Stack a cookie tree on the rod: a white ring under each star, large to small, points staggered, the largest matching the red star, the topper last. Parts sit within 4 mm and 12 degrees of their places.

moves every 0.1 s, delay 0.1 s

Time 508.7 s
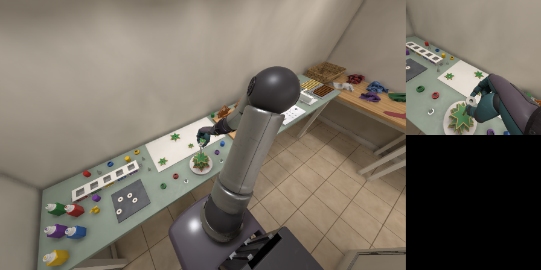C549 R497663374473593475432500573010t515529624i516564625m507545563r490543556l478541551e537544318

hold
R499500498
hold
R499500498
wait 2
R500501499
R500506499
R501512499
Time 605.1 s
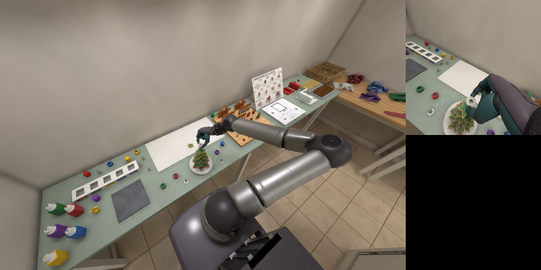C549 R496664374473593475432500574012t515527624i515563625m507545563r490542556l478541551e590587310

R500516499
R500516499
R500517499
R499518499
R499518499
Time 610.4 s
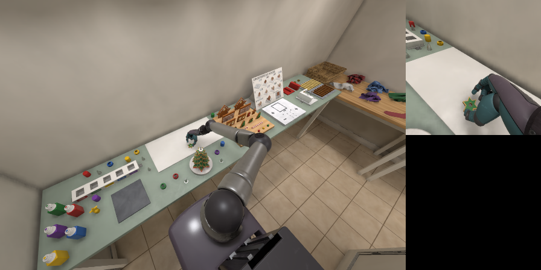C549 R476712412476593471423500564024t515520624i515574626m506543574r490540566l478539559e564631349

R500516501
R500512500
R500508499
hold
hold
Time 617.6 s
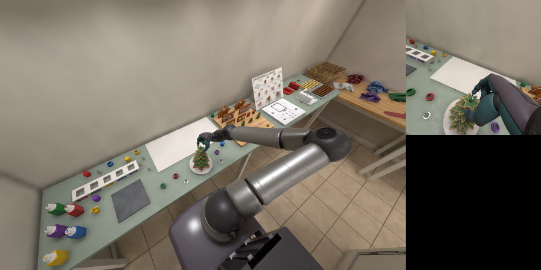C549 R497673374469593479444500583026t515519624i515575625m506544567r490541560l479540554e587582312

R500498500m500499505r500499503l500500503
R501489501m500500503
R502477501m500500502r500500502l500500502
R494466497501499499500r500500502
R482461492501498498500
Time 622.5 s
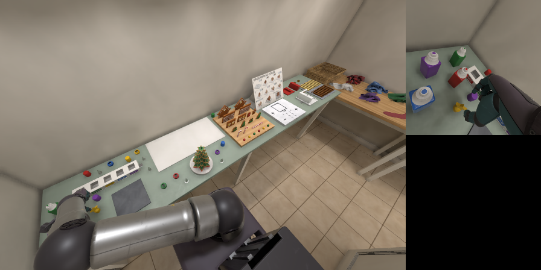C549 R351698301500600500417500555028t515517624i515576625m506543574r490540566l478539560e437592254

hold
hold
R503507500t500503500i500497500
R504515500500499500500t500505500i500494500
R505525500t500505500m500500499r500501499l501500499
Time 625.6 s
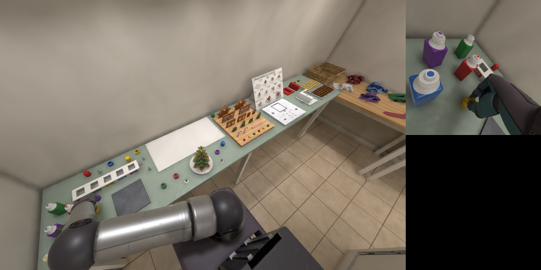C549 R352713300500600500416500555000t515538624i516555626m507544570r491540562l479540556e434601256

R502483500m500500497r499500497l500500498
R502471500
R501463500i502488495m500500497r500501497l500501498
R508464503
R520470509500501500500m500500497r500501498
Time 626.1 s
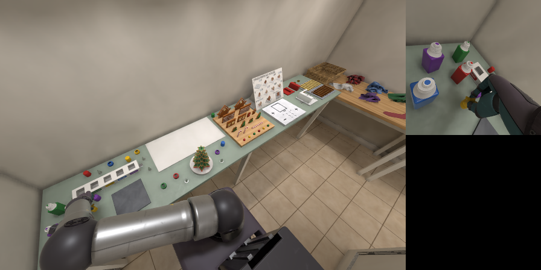C549 R353704300500600500416500555000t515538624i516555625m507544566r490540558l479540552e436595256

R535476516500502500500t502512496i502489496m500501498r499501499l500501499
R547478523500503500500
R554477527500503500500
R558477528500503500500m500500499r500501499l500501499
R559477528500504499500
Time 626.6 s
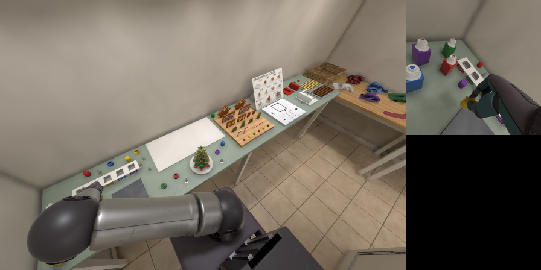C549 R369694309499600500418499558000t515538624i517555625m507545563r490541557l478541551e441577262

R559478528500504499500
R559478529500505499500
R559479529500505500500
R560479529500505500500
R560479528500505500500
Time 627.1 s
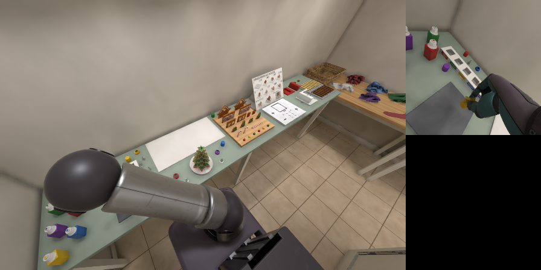C549 R393684321500600500422499563000t515538624i517555625m507545563r490542556l478542551e453559276

R560478529500505500500
R559479528500505500500
R559479529500506500500
R559479529500506499500
R560479529500506499500
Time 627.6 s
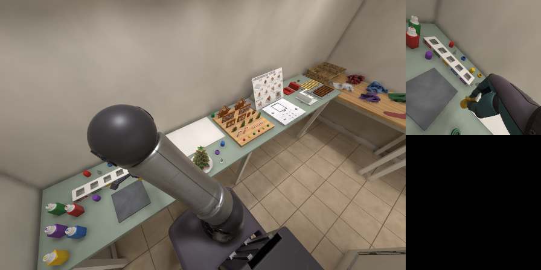C549 R418675334499600500428499569000t515538624i517555625m507545563r490542556l478542551e469546289

R559479528500505500500
R559479528500505500500t503511497r500501500
R559479529500506500500
R557480527500505500500
R552482525500505500500
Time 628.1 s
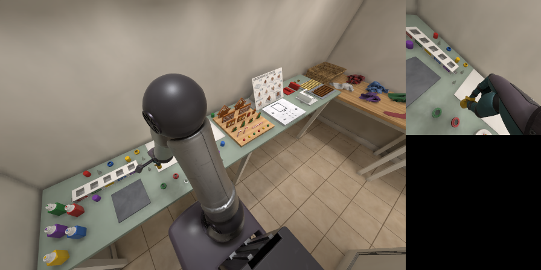C549 R443667346499600500434499575000t516538624i517555625m507545563r490543556l478542551e490538297

R548484523500504500500
R542486520500504499500
R537488518500503499500
R533489516500503499500
R532491515500503500500
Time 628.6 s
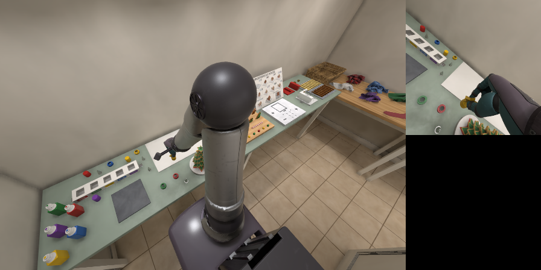C549 R460661355500600500437500578000t516538624i517555625m507545563r490543556l478542551e508534298

R531491515
R532492515500502500500
R532491516500502500500
R533491516500503500500
R537491518
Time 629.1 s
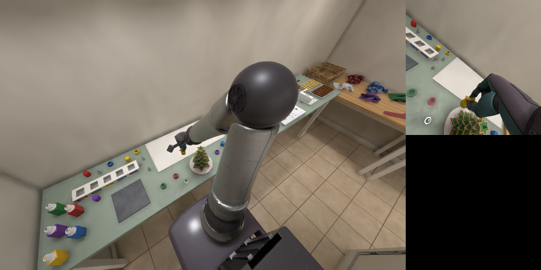C549 R473657361500600500440500580000t516538624i517555625m507545563r490543556l478542551e523535299

R541491520500503500500
R545491521500503501500
R544493521e548514497
R539496518500502500500e539513498
R526499512e523509499
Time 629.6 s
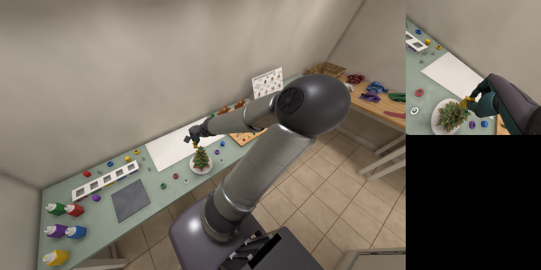C549 R491654371500600500443500582000t516538624i517555625m507545563r490543556l478542551e544539299

R514500506e512505500
R505501502e504502500
R502500501e501501501
Re500500501
R501500500
hold
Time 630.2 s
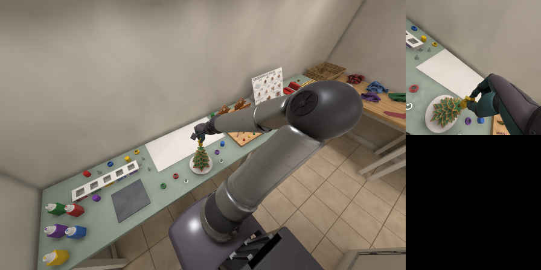C549 R496654374500600500444500583000t516538624i517555625m507545563r490543556l478542551e550542299

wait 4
R500500499
R499500499
hold
hold
R500500499
hold
hold
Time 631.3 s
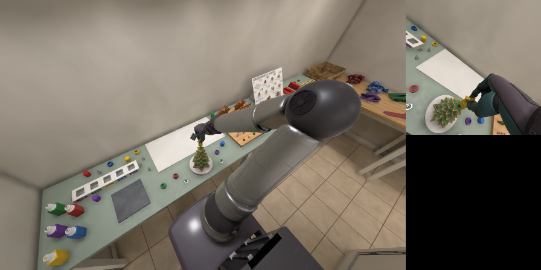C549 R496654374500600500444500583000t516538624i517555625m507545563r490543556l478542551e550542300

R501506499502501500500
R502513499503502500500
R501515499503502500500
R501514499
R501513499
R501512499
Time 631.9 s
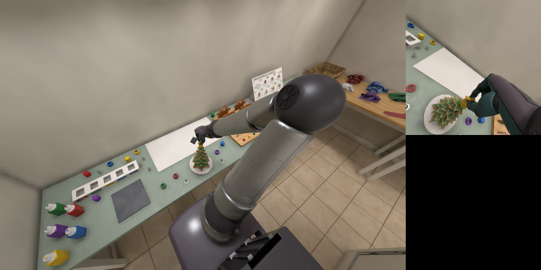C549 R497659374500600503445498584000t516538624i517555626m507545563r490543556l478542551e545540303

R500510499
R500507499
R500505499
hold
hold
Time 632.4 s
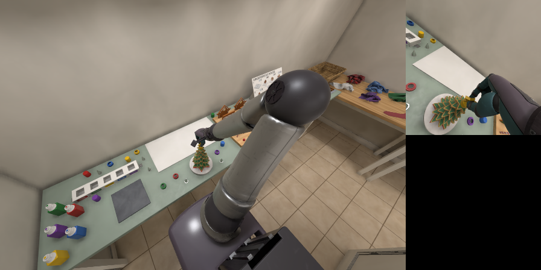C549 R497663373500600503446498584000t516538625i517555625m507545563r490543556l478542551e542541307

hold
Rt501509497i501491497
Rt500503499i500497499
Rt500499500i500501500
Rt500497500i500503500
Rt501495500i500505500
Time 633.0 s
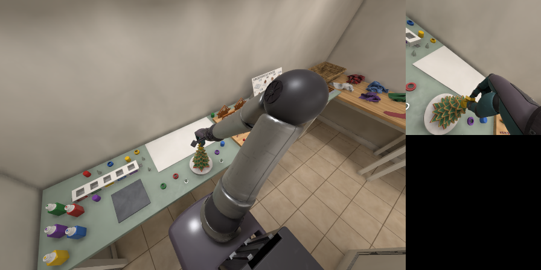C549 R497663373500600503446498584000t516537625i516557626m507545563r490543556l478542551e541541307

Rt500483499i499517499m500499505r500498503l500498504
Rt499479500i499521500m500499504r500498507l500499503
Rm500499508r500500505l501498506
Rt499492500m500500506r500500502l500500503
Rm500500506r500500502l500500503
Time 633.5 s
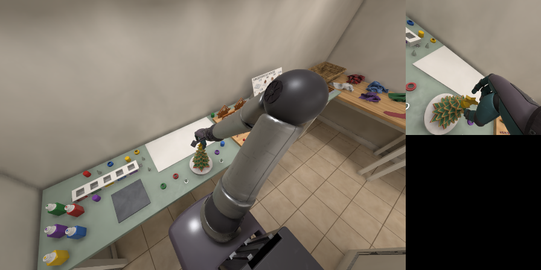C549 R497663373500600503446498584029t515517625i516578626m507543568r490541562l478540554e541541307

Rl500500502
Rr500500502
Rr500500502
Rl501500501
hold
Rr500499501l500499501e493498500
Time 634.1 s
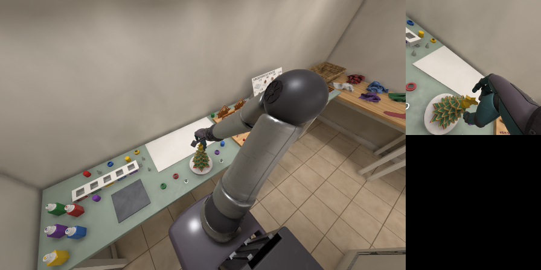C549 R497663373500600503446498584033t515514624i515580626m507543574r490541565l479540559e541541307

Rl500499501
Re488496500
Re487496500
Re484496499
Re482496499
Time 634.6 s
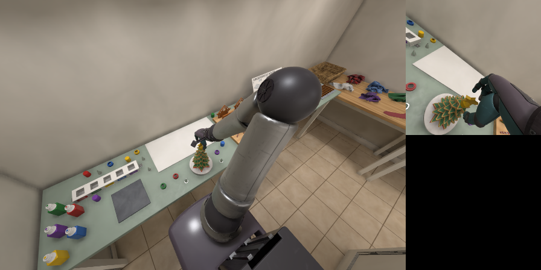C549 R497663373500600503446498584033t515514624i515580626m507543574r490540566l478539560e538540307

Re479495499
R500494499e483494494
R500485499e488492484
R503475498e484489472
R509468495
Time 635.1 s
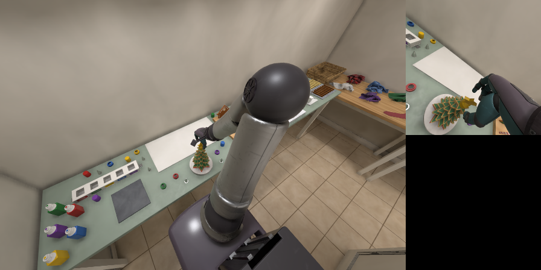C549 R497661373500600503445497584033t515514624i515580626m507543574r490540566l478539560e531537305

R519468489
R532475481
R542482475
R547487473
R544489476
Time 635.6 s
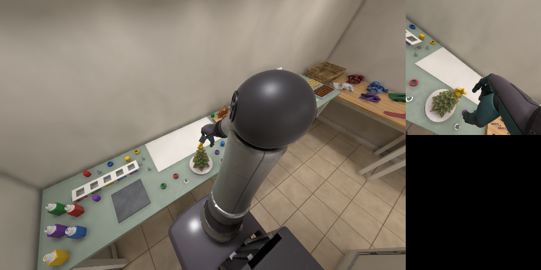C549 R508649367500600503446497584033t515514624i515580626m507543574r490540566l478539560e522532288

R535492481
R524494487
hold
hold
hold
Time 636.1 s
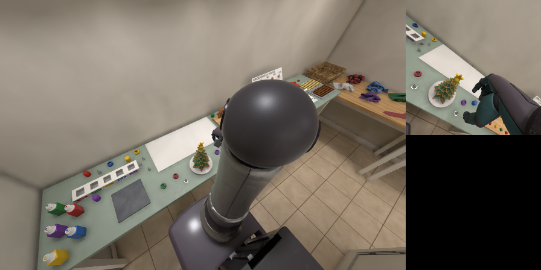C549 R520646361500600503446497584033t515514624i515580626m507543574r490540566l478539560e518532281

hold
hold
hold
R501500500
hold
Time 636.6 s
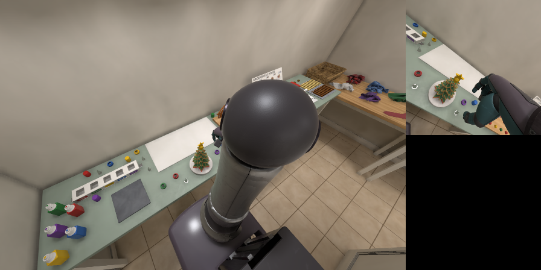C549 R520646361500600503446498584033t515514624i515580626m507543574r490540566l478539560e518532281

hold
hold
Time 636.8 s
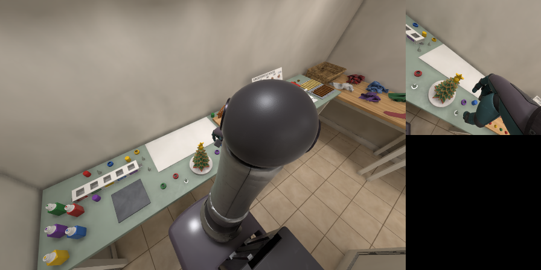C549 R520646361500600503446498584033t515514624i515580626m507543574r490540566l478539560e518532281

R500500500
done
